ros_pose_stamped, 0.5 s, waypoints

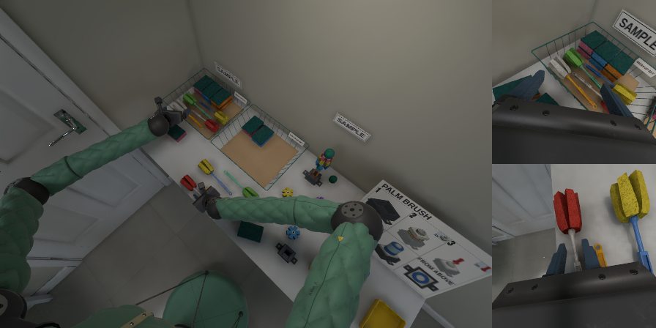R 570 214 23, 21 70 -68, 96 -29 0, 30. L 867 482 151, 78 27 -57, 33 -95 0, 107. Base. Camera 399 -142 1040, 36 20 -91, 43 -90 -3
right_pose: {position: {x: 0.5698, y: 0.2142, z: 0.0232}, orientation: {x: -0.737, y: -0.545, z: -0.321, w: 0.237}}
right_gripper: {position: 0.0300}
left_pose: {position: {x: 0.8669, y: 0.4816, z: 0.1505}, orientation: {x: -0.874, y: -0.147, z: -0.456, w: 0.076}}
left_gripper: {position: 0.1066}
base: {forward: 0.0000, left: 0.0000, turn_left: 0.000}

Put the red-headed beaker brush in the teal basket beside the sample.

right_pose: {position: {x: 0.5698, y: 0.2142, z: 0.0233}, orientation: {x: -0.740, y: -0.543, z: -0.321, w: 0.235}}
right_gripper: {position: 0.0000}
left_pose: {position: {x: 0.8669, y: 0.4818, z: 0.1503}, orientation: {x: -0.874, y: -0.147, z: -0.456, w: 0.076}}
base: {forward: 0.0000, left: 0.0001, turn_left: 0.000}
